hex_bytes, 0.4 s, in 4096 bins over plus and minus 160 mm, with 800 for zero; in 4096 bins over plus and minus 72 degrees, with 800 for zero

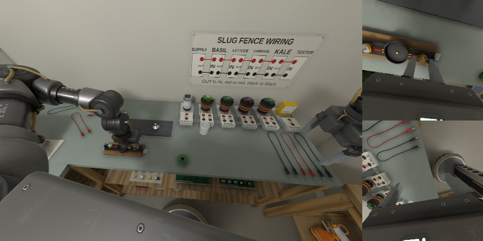R 436 346 202, 0 100 0, -18 0 -98, 110. L -246 558 315, 2 100 6, 100 -1 -10, 31. Base. Camera 617, 0 75 66, 100 0 0

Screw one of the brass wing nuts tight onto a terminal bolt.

8008008008008008000008008008008008008009A0800800800
